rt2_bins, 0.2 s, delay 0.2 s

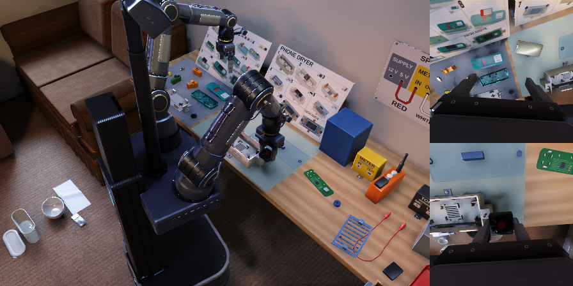R 394 -146 889, 0 -1 -100, 21 -98 1, 49. L 483 349 1001, 0 0 -100, -19 -98 0, 110. Base. Camera -296 -962 2010, 34 62 -71, 88 -48 0

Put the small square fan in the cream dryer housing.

0 122 166 126 128 128 128 164 128 128 128 128 128 128 0 128 128 128
